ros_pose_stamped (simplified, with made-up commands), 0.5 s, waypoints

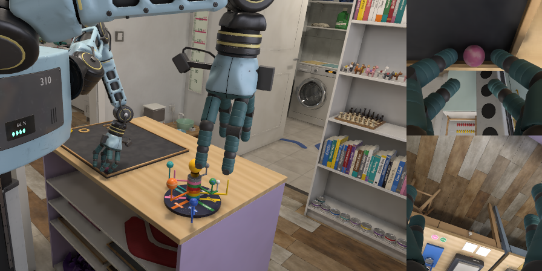R 563 -94 1217, 0 0 -100, 0 100 0, 112, tips 19 -66 131, 19 66 131, -19 66 131, -19 -66 131. L -6 447 811, -18 -37 -91, 90 -44 0, 32, tips 18 24 131, 19 -25 131, -19 -24 131, -19 24 131. Base. Camera 648 -544 1400, -24 90 -35, 95 29 9
right_pose: {position: {x: 0.5625, y: -0.0939, z: 1.2175}, orientation: {x: 0.000, y: -1.000, z: 0.001, w: 0.001}}
right_gripper: {position: 0.1117}
right_thumb: {thumb_x: 0.0186, thumb_y: -0.0658, thumb_z: 0.1312}
right_index: {index_x: 0.0186, index_y: 0.0657, index_z: 0.1312}
right_middle: {middle_x: -0.0186, middle_y: 0.0657, middle_z: 0.1312}
right_ring: {ring_x: -0.0186, ring_y: -0.0657, ring_z: 0.1312}
left_pose: {position: {x: -0.0060, y: 0.4471, z: 0.8110}, orientation: {x: 0.830, y: 0.517, z: -0.178, w: 0.109}}
left_gripper: {position: 0.0322}
left_thumb: {thumb_x: 0.0184, thumb_y: 0.0239, thumb_z: 0.1312}
left_index: {index_x: 0.0186, index_y: -0.0245, index_z: 0.1312}
left_middle: {middle_x: -0.0186, middle_y: -0.0240, middle_z: 0.1313}
left_ring: {ring_x: -0.0186, ring_y: 0.0238, ring_z: 0.1312}
base: {forward: 0.0000, left: 0.0000, turn_left: 0.000}

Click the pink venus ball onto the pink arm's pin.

right_pose: {position: {x: 0.5624, y: -0.0931, z: 1.2176}, orientation: {x: 0.000, y: -1.000, z: 0.001, w: 0.001}}
left_pose: {position: {x: -0.0065, y: 0.4474, z: 0.8095}, orientation: {x: 0.830, y: 0.517, z: -0.178, w: 0.110}}
left_gripper: {position: 0.0170}
left_thumb: {thumb_x: 0.0183, thumb_y: 0.0159, thumb_z: 0.1292}
left_index: {index_x: 0.0186, index_y: -0.0127, index_z: 0.1283}
left_middle: {middle_x: -0.0186, middle_y: -0.0121, middle_z: 0.1282}
left_ring: {ring_x: -0.0186, ring_y: 0.0124, ring_z: 0.1281}
base: {forward: -0.0001, left: 0.0000, turn_left: 0.000}
